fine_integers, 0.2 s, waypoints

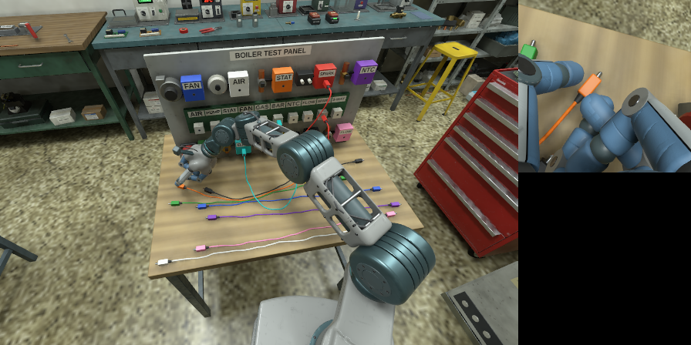R 508 521 47, -12 64 -76, 96 -12 -26, 6, tips 0 -39 157, -23 0 98, 0 -14 135, -1 0 151. Base. Head 9 50. Camera 17 176 697, 64 10 -76, 15 -99 0
50764,52076,4700,-19303,-15560,-4332,603,0,-3925,15725,-2336,0,9827,0,-1423,13482,-147,0,15102,0,0,0,1550,8642

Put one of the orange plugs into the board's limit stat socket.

50491,52793,4098,-19154,-15645,-4311,1034,0,-3921,15728,-2342,0,9826,0,-1050,13969,222,0,14853,0,0,2,1540,8638
